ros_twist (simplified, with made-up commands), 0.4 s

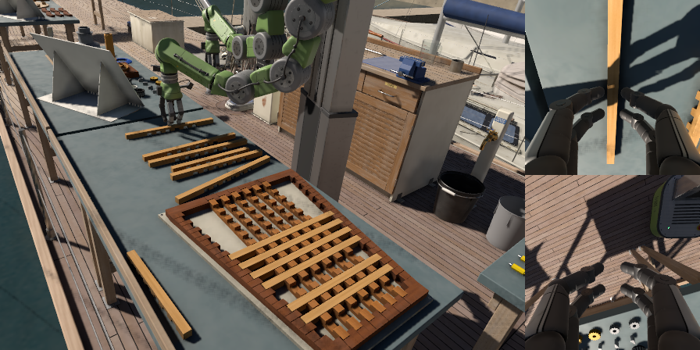R 215 -608 85, 0 0 -100, 0 100 0, 23, tips 18 -19 146, 18 19 146, -18 19 146, -18 -19 146. L 447 -135 43, 0 0 -100, -31 95 0, 23, tips 18 19 147, 18 -19 147, -18 -19 147, -18 20 147. Base. Camera 523 1213 633, -27 -81 -52, -96 28 7

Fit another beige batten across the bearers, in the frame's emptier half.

right_twist: {linear: {x: 0.000, y: 0.000, z: 0.000}, angular: {x: 0.00, y: 0.00, z: 0.00}}
right_gripper: {position: 0.023}
right_thumb: {thumb_x: 0.000, thumb_y: 0.000, thumb_z: 0.000}
right_index: {index_x: 0.000, index_y: 0.000, index_z: 0.000}
right_middle: {middle_x: 0.000, middle_y: 0.000, middle_z: 0.000}
right_ring: {ring_x: 0.000, ring_y: 0.000, ring_z: 0.000}
left_twist: {linear: {x: 0.041, y: 0.013, z: -0.049}, angular: {x: 0.00, y: 0.00, z: 0.00}}
left_gripper: {position: 0.016}
left_thumb: {thumb_x: 0.000, thumb_y: -0.011, thumb_z: 0.000}
left_index: {index_x: 0.000, index_y: 0.011, index_z: 0.001}
left_middle: {middle_x: 0.000, middle_y: 0.011, middle_z: 0.001}
left_ring: {ring_x: 0.000, ring_y: -0.011, ring_z: 0.002}
cmd_vel: {linear: {x: 0.000, y: 0.000}, angular: {z: 0.000}}
